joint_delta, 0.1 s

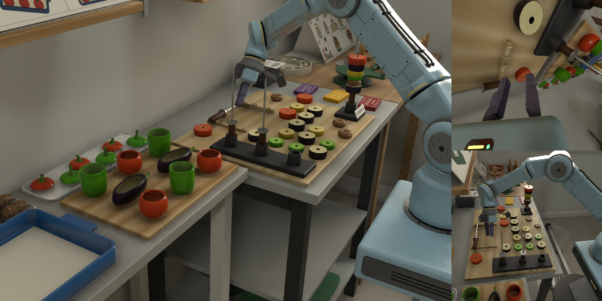R joints 24 49 4 76 7 85 -94, 635 -121 103, 1 57 -82, -55 68 48, 29. Torso joints 465. Camera -20 1098 636, 45 -78 -45, -86 -51 2

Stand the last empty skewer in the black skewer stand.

R498516515450440493366500
